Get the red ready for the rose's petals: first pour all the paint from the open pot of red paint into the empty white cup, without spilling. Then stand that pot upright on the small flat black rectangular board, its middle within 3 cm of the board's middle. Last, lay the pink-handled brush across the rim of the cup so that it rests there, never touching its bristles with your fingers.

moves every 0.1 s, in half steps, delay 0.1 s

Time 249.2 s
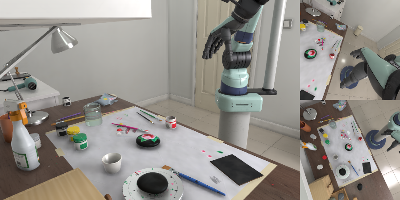C519 R562528441487599491453502588096t515488623i521606624m504606625r487607622l472604602e626460507

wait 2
Ri501500500r500489501l500498501
Ri502500500m501500500r500458494l502476507
Ri502500500m502500500r502437467l506446496
Rm502500500r503450448l507439468
Rl505462455
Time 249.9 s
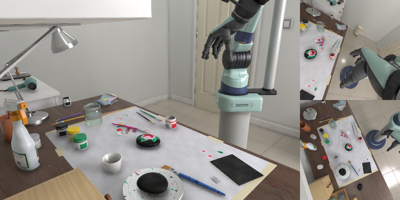C519 R562528441487599491453502588096t515488623i523605624m505606625r488561613l474576609e626460507

Rl501489465
Rl500500486
Rt500501500i500499500m500499500r500501495l500502494
R497504503499500502500t500512501i500485501m500488500
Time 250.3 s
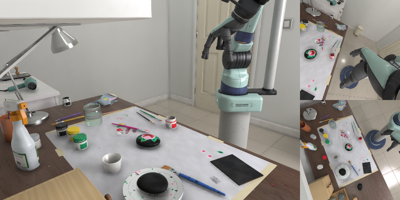C519 R562528441487599491453502588096t515488623i523606624m506606625r490539571l478538563e626460507

R494512507497498503500
R486528513493496509500t500513501i501489500m500488500
R478544521492494512500t500505500m500495500
R466564532488494520500t500504500m500495500
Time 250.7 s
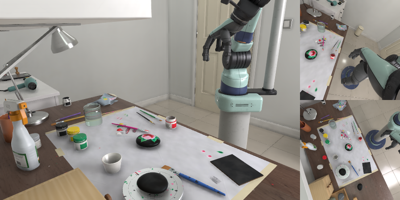C519 R561530442485598489452502588077t515500624i523591625m506594625r490540566l479539560e626460508

R457580540485492525500t500508500i500496500r500500499l500500499
R448598550479488529500t500502500i500499500m500499500
R441610554478486533500t500499500i500501500m500499500l501500500
R436620559476486535500t500497500
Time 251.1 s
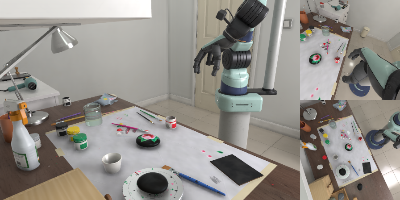C519 R553544448472594480447503585066t515507624i524587625m506590625r490540566l478539559e627457513

R436622559475486537500r500500501
R445610555479488531500e536530440
R458592546483490524500e564550414
R467574536486492519500e606584389
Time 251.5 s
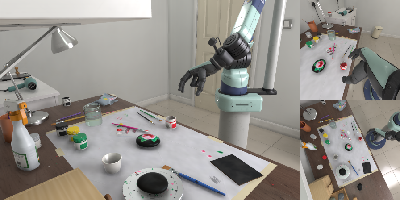C519 R541565458455582464440502580070t515504624i524589625m506589625r490540566l479539560e630460508

R468564532488492520500e631620369
R467556528488492520500e632656363
R468548526489494518500e606662383
R476536520490496514500e570636416
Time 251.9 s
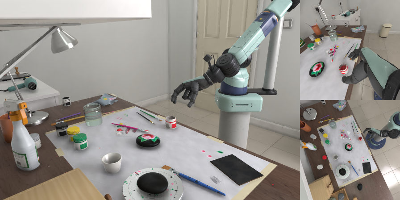C519 R534578464448573455435501576070t515504624i524590625m506589625r490540566l479539560e650479486

R484524512493498510500e537590450
R492512506496498505500
hold
hold
